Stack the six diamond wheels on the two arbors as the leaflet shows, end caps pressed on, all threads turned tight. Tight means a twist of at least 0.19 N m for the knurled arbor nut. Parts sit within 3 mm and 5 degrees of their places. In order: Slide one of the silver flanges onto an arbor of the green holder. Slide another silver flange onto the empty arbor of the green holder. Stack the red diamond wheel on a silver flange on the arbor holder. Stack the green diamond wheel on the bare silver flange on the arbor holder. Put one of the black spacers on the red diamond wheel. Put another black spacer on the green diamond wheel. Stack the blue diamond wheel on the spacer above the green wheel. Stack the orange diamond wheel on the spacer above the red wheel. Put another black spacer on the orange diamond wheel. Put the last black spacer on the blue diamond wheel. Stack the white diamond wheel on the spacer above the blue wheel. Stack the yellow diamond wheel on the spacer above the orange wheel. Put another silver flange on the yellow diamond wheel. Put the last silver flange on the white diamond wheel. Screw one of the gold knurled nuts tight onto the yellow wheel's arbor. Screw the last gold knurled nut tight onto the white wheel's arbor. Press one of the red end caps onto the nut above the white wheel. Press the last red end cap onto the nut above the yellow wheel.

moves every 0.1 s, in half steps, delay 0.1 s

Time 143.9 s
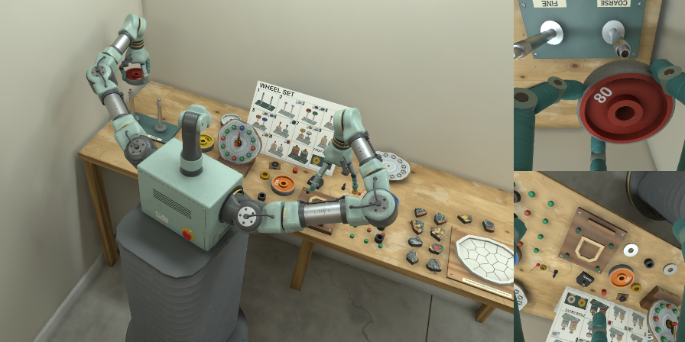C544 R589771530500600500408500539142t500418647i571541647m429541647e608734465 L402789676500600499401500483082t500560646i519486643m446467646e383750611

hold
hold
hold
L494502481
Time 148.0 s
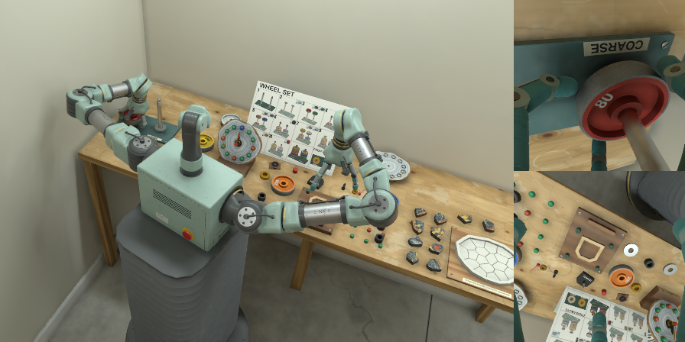C544 R589771530500600500408500539142t500418647i571541647m429541647e608734465 L397837665481596522403485481104t500569646i531480645m437463646e365769598

Lt500499500m500501500
Lt500496500i511495499m505503500
Lm506503500
Li503499499m505503500
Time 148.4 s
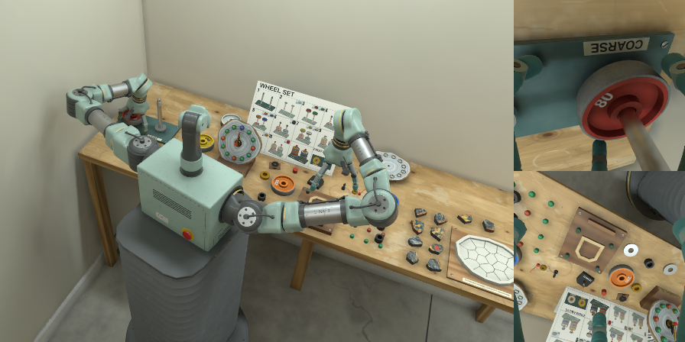C544 R589771530500600500408500539142t500418647i571541647m429541647e608734465 L397837665481596522403485481126t500571646i558466647m435463646e365769598

hold
Li502499500
hold
L500496498
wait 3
L505478493
L508456488t500502500i502499500m498499500
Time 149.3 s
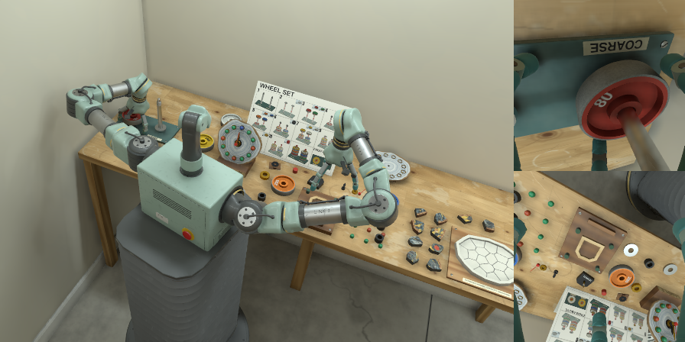C544 R589771530500600500408500539142t500418647i571541647m429541647e608734465 L397837665481596522403485481124t500570646i561465647m439465646e365769598

L511430485i501499500
L511412483500502500500
L509392486500506498500
L509378486498508498500
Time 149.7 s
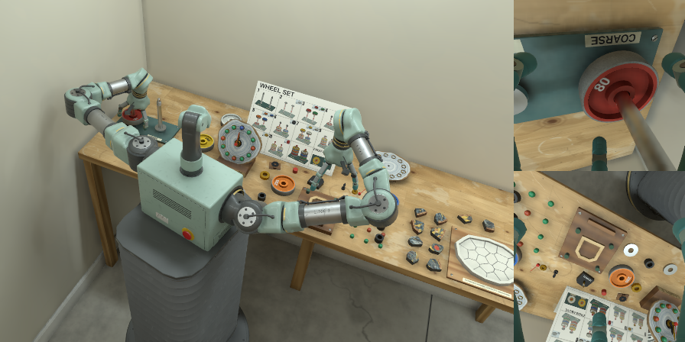C544 R589771530500600500408500539142t500418647i571541647m429541647e608734465 L398828664481596522403485481128t500572646i562464647m438464646e364767597

L514368481495514497500
L526368470495518497500
L542380450493524495500
L559400432493528495500e510474506
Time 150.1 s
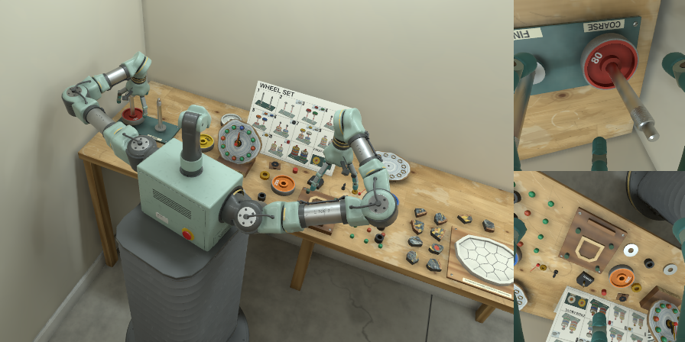C544 R589771530500600500408500539142t500418647i571541647m429541647e608734465 L401809661484596522402487488128t500572646i562464647m438464646e364765597

L572426415490532494500e507476505
L581452403489534494500
L586476395487536495500
L589494393487536497500
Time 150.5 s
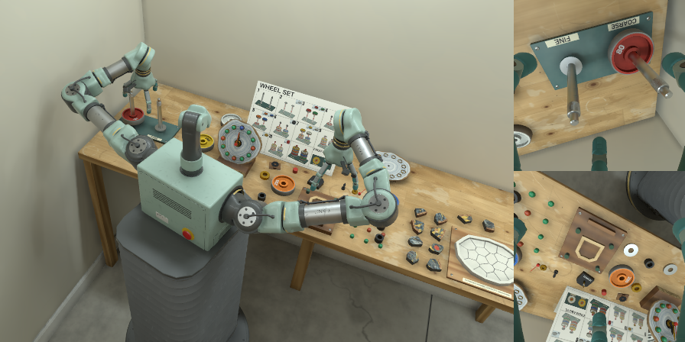C544 R589771530500600500408500539142t500418647i571541647m429541647e608734465 L411795649491598520401490505128t500572646i562464647m438464646e364761597

L590510395487538497500
L590524397487538497500
L587540399485538497500
L582556405485538497500
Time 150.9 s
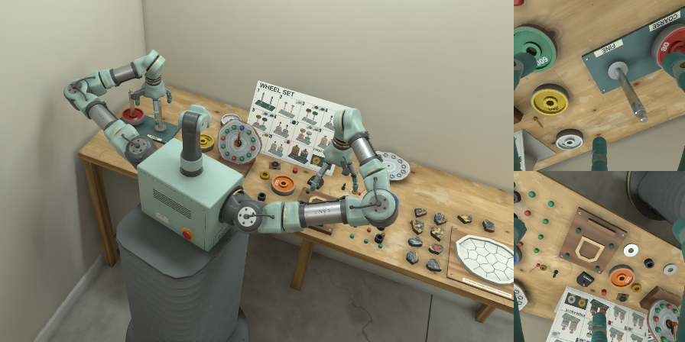C544 R589771530500600500408500539142t500418647i571541647m429541647e608734466 L426796632496599515404492527128t500572646i562464647m438464646e367760599

L573574413485538497500
L567590420487536497500
L557604430487534497500e533522528
L548612440487532499500e531522528
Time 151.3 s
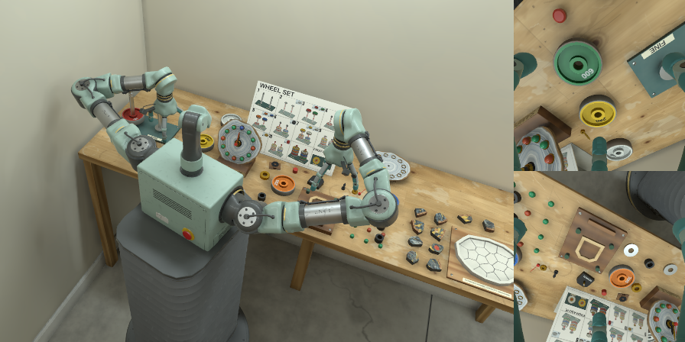C544 R589771530500600500408500539142t500418647i571541647m429541647e608734466 L439807618499600508412495547128t500572646i562464647m438464646e371761604

L537614453489528498500e532530526
L527610465492522500500e525532523
L518592478494514499500e519534514
L509568486496510499500
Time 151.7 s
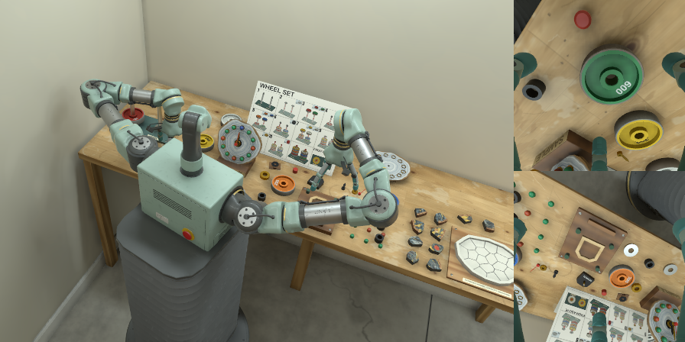C544 R589771530500600500408500539142t500418647i571541647m429541647e608734465 L446826610500600502421499561128t500572646i562464647m438464646e376766608

L503544493
L499524496
L500512498
hold
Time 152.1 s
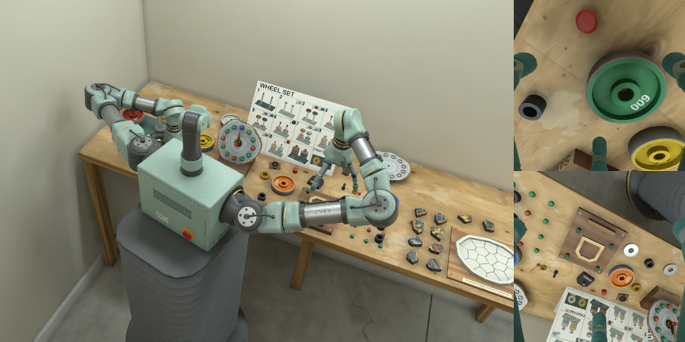C544 R589771530500600500408500539142t500418647i571541647m429541647e608734465 L447835608500600499423500564128t500572646i562464647m438464646e377769609

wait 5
L498498498
hold
hold
L496506501
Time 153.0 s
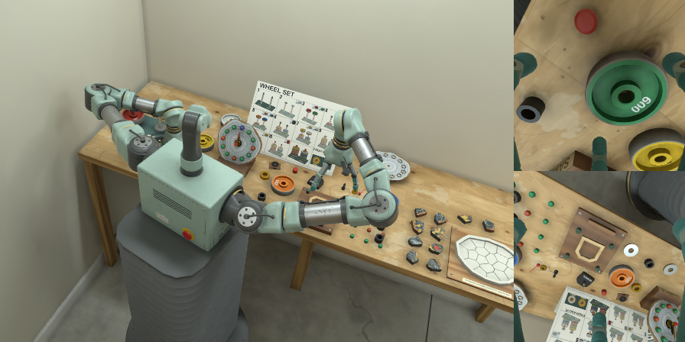C544 R589771529500600500408500539142t500418647i571541647m429541647e608734465 L447836608500600500423500564128t500572646i562464647m438464646e377770609

L494516501502500500500
L494524501
L496526499
L498524498
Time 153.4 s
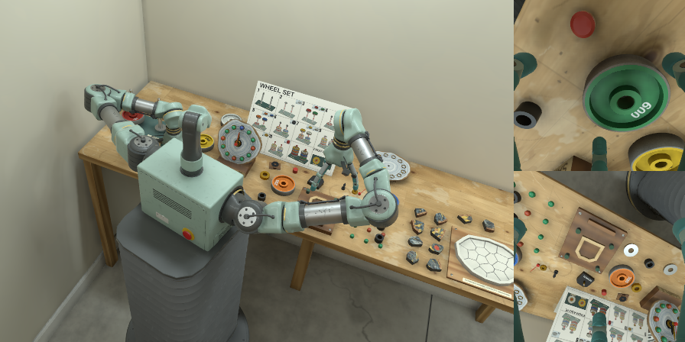C544 R589771530500600500408500539142t500418647i571541647m429541647e608734465 L447839608500600500423500564128t500572646i562464647m438464646e377770609

L500522498
hold
hold
hold
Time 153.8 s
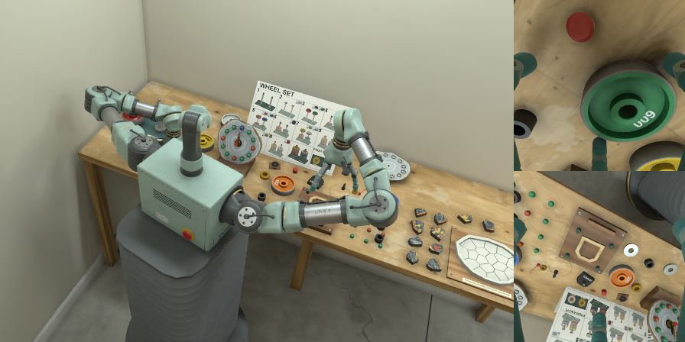C544 R589771530500600500408500539142t500418647i571541647m429541647e608734465 L447842608500600500423500564128t500572646i562464647m438464646e377772609

Lt500494500i496502500m504502500
Lt500486500i490506500m511506500
Li490506500
Li490506500m511506500
Lt500507500i490506500m499500500
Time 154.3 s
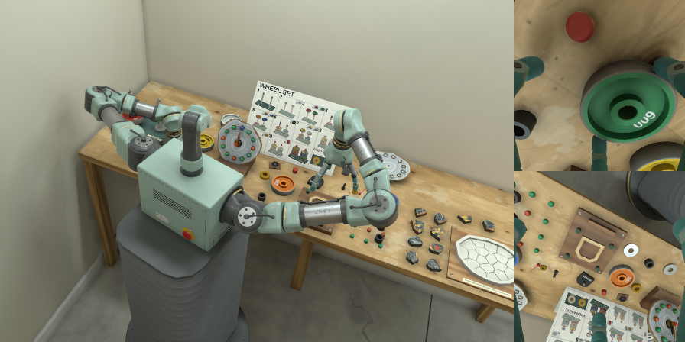C544 R589771530500600500408500539142t500418647i571541647m429541647e608734465 L447842608500600500423500564111t500563646i554468647m444467646e377772609

Li490506500
Li490506500
Lt500502500i490506500
Li490506500
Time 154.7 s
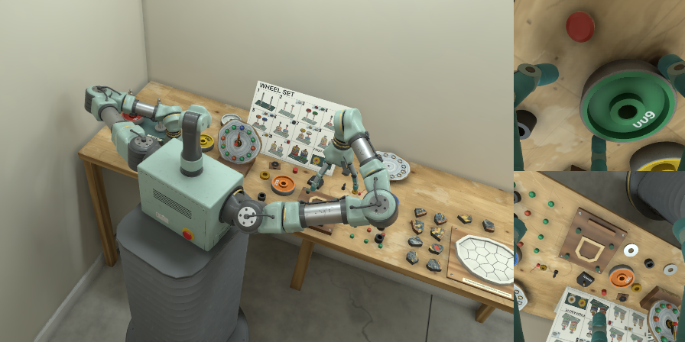C544 R589771529500600500408500539142t500418647i571541647m429541647e608734465 L447842608500600500423500564107t500569646i543475647m444467646e377772609

Lt500488501i495503500m508505501
Lt500490500m503502500
Lt500484500i497502500m500501500
Lt500494500i494504499m506505501
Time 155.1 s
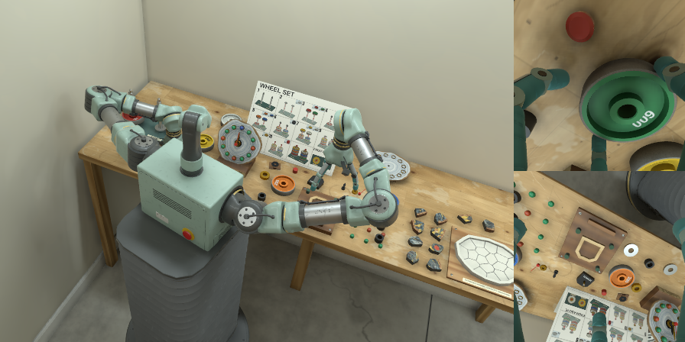C544 R589771530500600500408500539142t500418647i571541647m429541647e608734465 L447842608500600500423500564096t500564647i535480647m446467647e377772609

Lt500491501i487507497m516512501
Lt500488500i482510494m527518499
Lt500486500i486508495m524517499
Lt500480499i489507496m523519498
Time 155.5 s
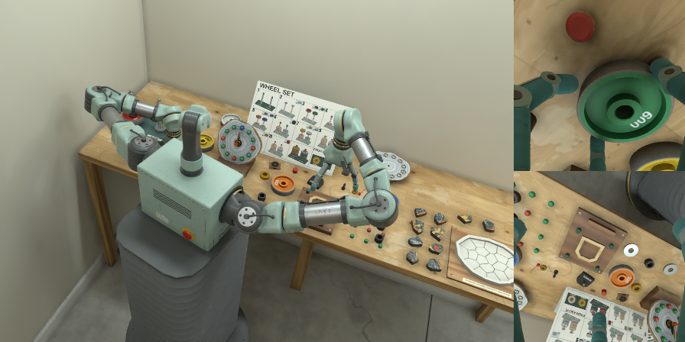C544 R589771530500600500408500539142t500418647i571541647m429541647e608734465 L447842608500600500423500564085t500561647i524486644m448466647e377772609

Lt500479499i491504497m520520498
Lm519521498
hold
Lm518522498
hold
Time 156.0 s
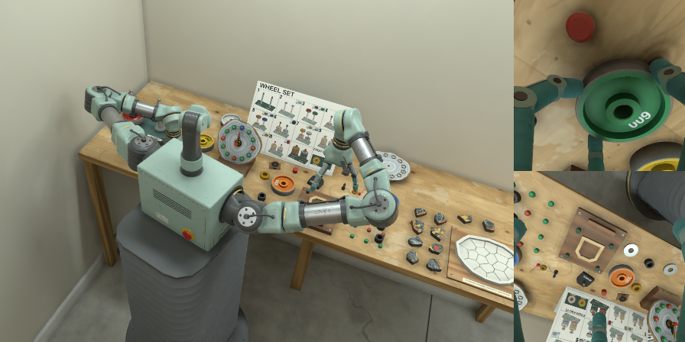C544 R589771530500600500408500539142t500418647i571541647m429541647e608734465 L447842608500600500423500564082t500560646i521487643m450465646e377772609

Li492504497m518523498
L500490498
L500478498
L500460500i492503498m518524498
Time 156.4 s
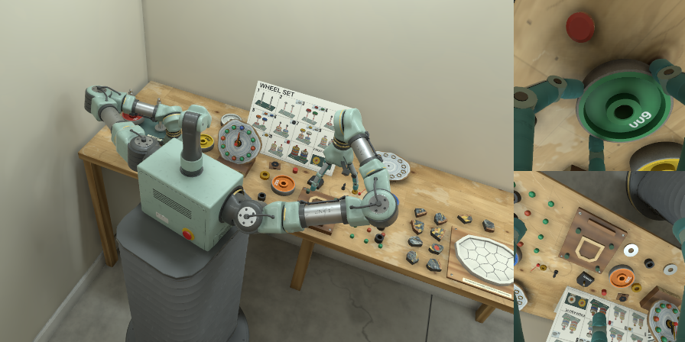C544 R589771530500600500408500539142t500418647i571541647m429541647e608734465 L447842608500600500423500564082t500560646i521487643m448466646e377772609

L498442500
L497418505500496500500
L494398511500494500500
L493382524500490500500
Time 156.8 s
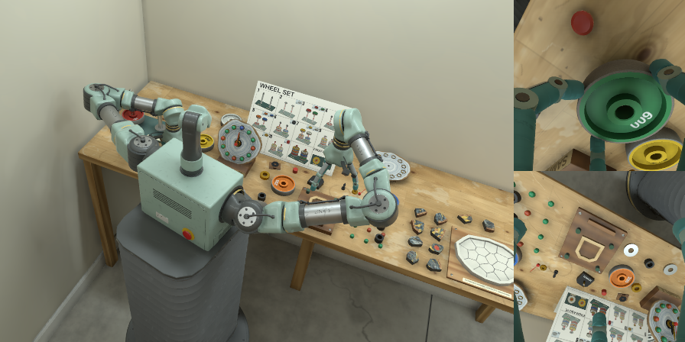C544 R589771530500600500408500539142t500418647i571541647m429541647e608734465 L447833609500600500423500563082t500560646i519486644m447467646e376769609

L490376539500488500500
L487378554500486500500i495503498
L484384569500486500500e502458500
L481392580500484500500e509456502
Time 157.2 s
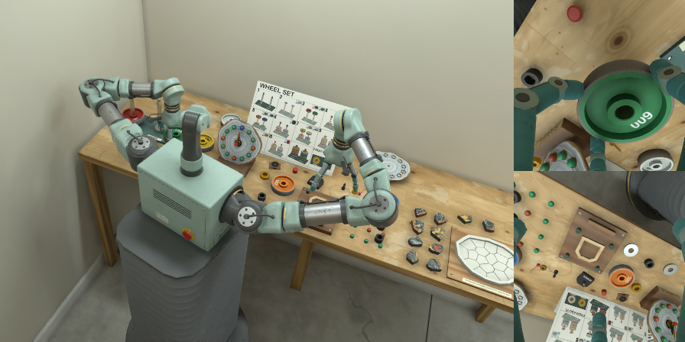C544 R589771530500600500408500539142t500418647i571541647m429541647e608734465 L445814616500600500418500558082t500560646i519486644m447467646e375763608

L477402591502482502500
L475410600502480502500
L473418604502480502500
L472422608502480500500
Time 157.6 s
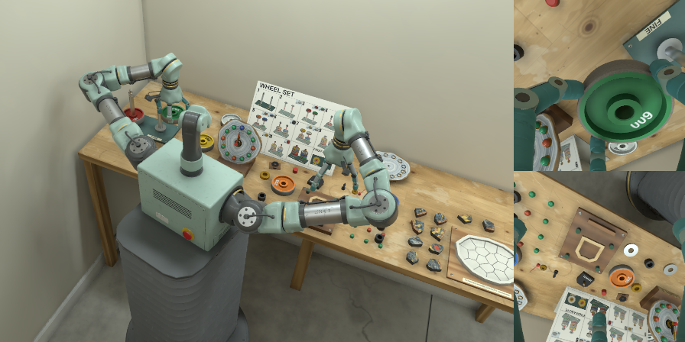C544 R589771530500600500408500539142t500418647i571541647m429541647e608734465 L441798631500600500413500549082t500560646i519486644m447467646e377757608

L472428608502482500500i496502498m519524498
L473440604502482500500
L476456595502484502500
L480478578502486502500
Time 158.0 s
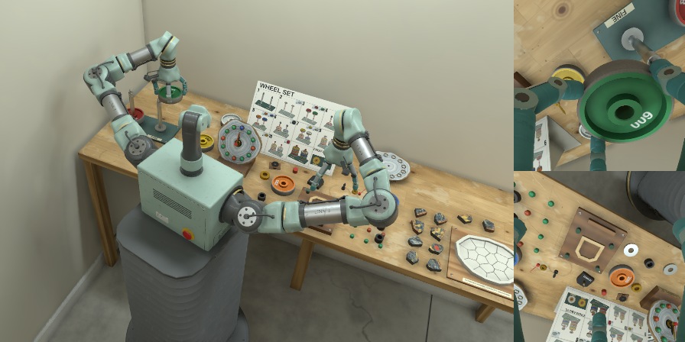C544 R589771530500600500408500539142t500418647i571541647m429541647e608734465 L437787651500600500408500539082t500560646i519486643m446467646e383750611

L484498559502490502500
L490508537
L494510518502496500500t499480499i497501499
L497506507
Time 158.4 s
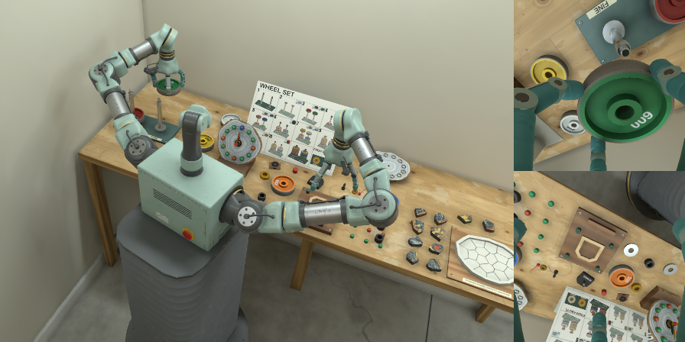C544 R589771530500600500408500539142t500418647i571541647m429541647e608734465 L435787659500600500406500535082t500560646i519486643m446467646e385749613

hold
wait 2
L501496496
hold
L494500491t499480499i498501499
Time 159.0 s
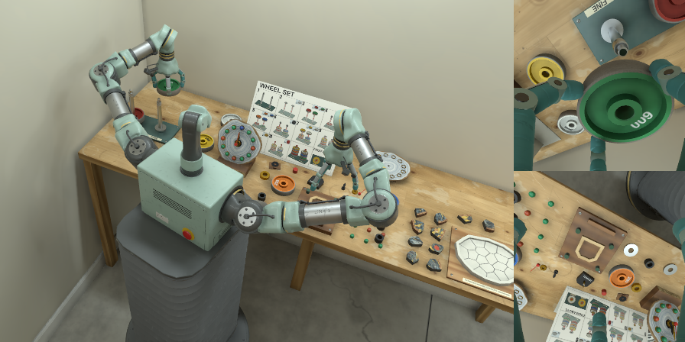C544 R589771530500600500408500539142t500418647i571541647m429541647e608734465 L435788660500600500406500534082t500560646i519486643m446467646e385749613

L479506480
L465514469
L453518461
L453524461
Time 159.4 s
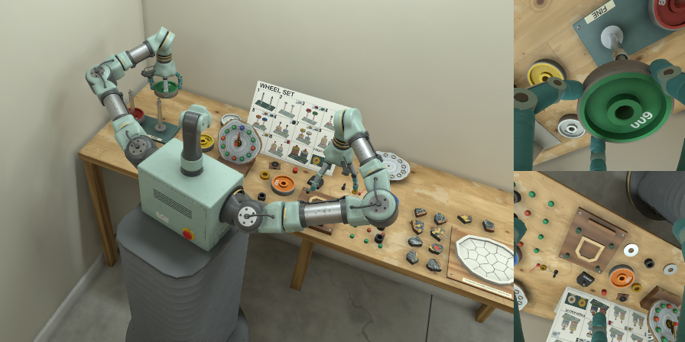C544 R589771530500600500408500539142t500418647i571541647m429541647e608734465 L431790657500600500406500534082t500560646i520486643m446467646e382751611

L463528469
L475532479
L489534488
L496530493
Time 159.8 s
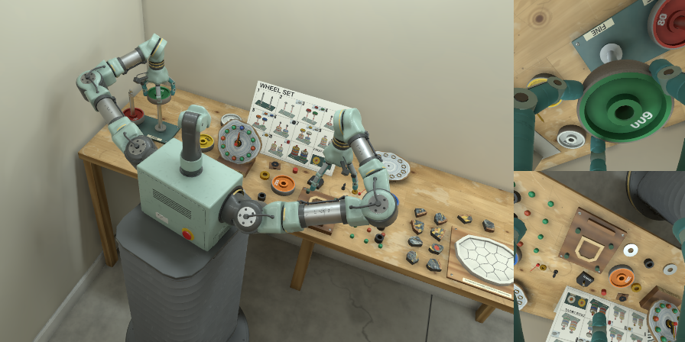C544 R589771530500600500408500539142t500418647i571541647m429541647e608734465 L425796653500600501406500534082t500560646i520486643m446467646e375755607

L499526496
L499516496
hold
hold
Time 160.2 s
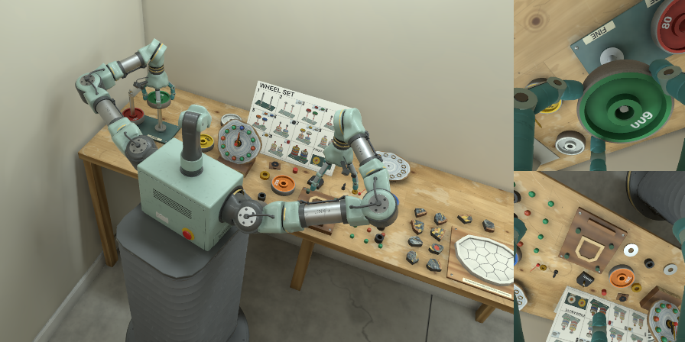C544 R589771530500600500408500539142t500418647i571541647m429541647e608734465 L425800652500600500406500534082t500560646i520486643m446467646e374757606

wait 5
L501494496
hold
hold
L501508496506500501500
L501524494513500503500
L501540494519500504500
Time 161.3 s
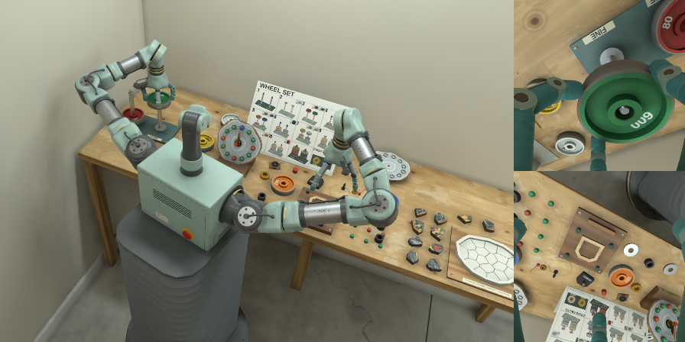C544 R589771530500600500408500539142t500418647i571541647m429541647e608734465 L425802652500600503406499534083t500560646i520485643m446467646e373758605

L501550494521500504500
L501554494523500503500
L501556494523500503500
L500556492524500505500
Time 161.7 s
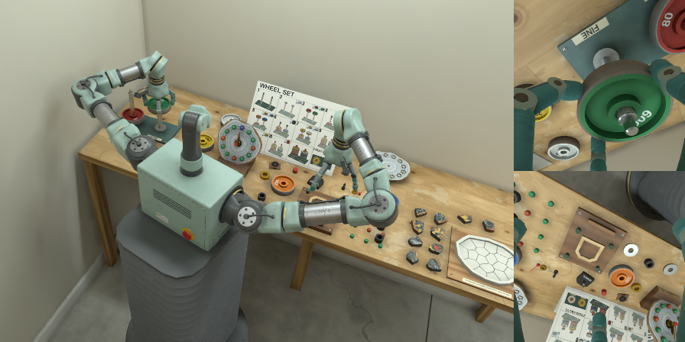C544 R589771530500600500408500539142t500418647i571541647m429541647e608734465 L425810652498599514406493534082t500560646i519486643m446467646e370761603

L501558494524500505500
L501560494524500505500
L501560494521500504500
L501564494
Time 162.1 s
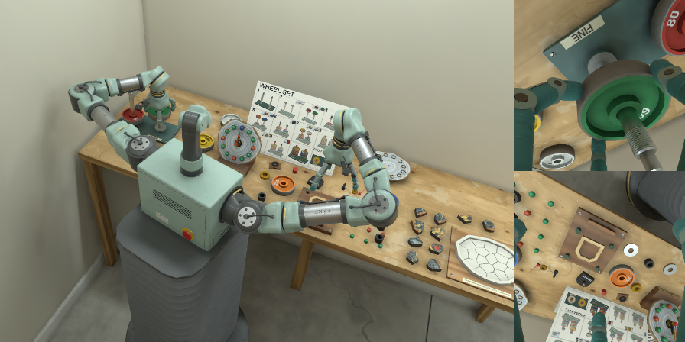C544 R589771530500600500408500539142t500418647i571541647m429541647e608734465 L425819652495596527406486532083t500560646i519485643m445467646e368765601

L501570496
L499572496500500500500
L499570496498500498500
L499556496
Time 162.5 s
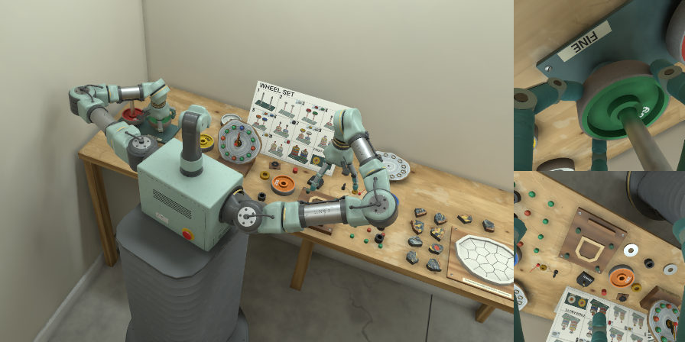C544 R589771530500600500408500539142t500418647i571541647m429541647e608734465 L425830652494595530406485532083t500561646i519485643m445468646e367767600

L499542496t499485500i499502500m517516500
Lt500495500i500501500m506506501
Lt500501500i501500500m499500500
Lt500502500i502499500m498499500
